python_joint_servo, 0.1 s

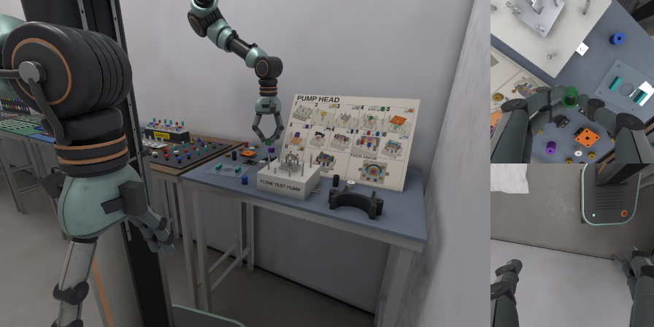R joints -44 19 125 13 -80 -79, 182 -289 138, 0 0 -100, 0 100 0, 126, tips 0 -75 146, 12 74 147, -12 74 147. L joints -47 51 116 37 -63 44, 198 401 133, 0 1 -100, -93 -36 0, 13, tips 0 15 145, 12 -16 146, -12 -14 146. Torso joints 945. Base. Camera 392 -471 374, -28 89 -35, 95 30 -2
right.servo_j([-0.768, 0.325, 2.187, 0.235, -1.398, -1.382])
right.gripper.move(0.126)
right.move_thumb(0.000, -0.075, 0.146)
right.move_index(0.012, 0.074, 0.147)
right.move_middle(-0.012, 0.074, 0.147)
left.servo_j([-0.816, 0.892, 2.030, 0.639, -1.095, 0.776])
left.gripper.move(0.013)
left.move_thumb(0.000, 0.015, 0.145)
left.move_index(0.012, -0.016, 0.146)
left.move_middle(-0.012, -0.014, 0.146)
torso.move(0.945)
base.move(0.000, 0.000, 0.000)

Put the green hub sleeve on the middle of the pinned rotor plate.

left.servo_j([-0.729, 0.761, 2.081, 0.573, -1.250, 0.898])
left.gripper.move(0.000)
left.move_thumb(0.000, 0.008, 0.142)
left.move_index(0.012, -0.010, 0.144)
left.move_middle(-0.012, -0.009, 0.145)
